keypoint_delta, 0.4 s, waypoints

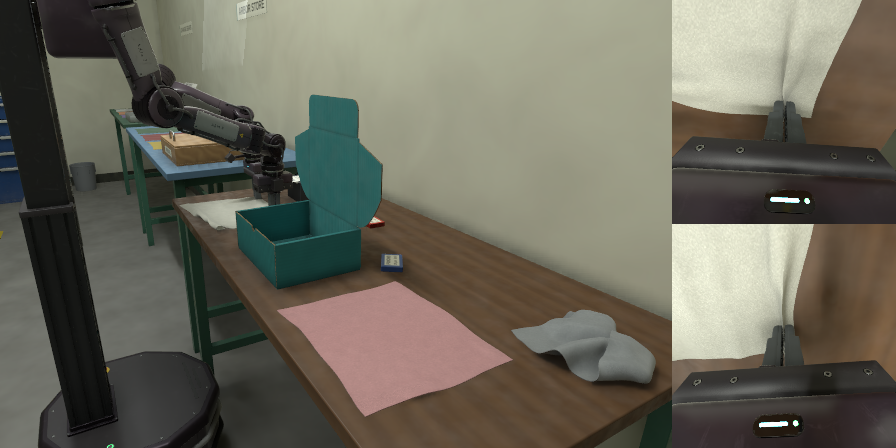R -190 427 1340, 0 100 0, 87 0 49, 2. L -276 428 1540, 3 100 2, -49 0 87, 2. Base. Camera 446, 0 33 94, 100 0 0

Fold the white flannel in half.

R502504502504500502496500498 L507504504496500492492500500 B499499500
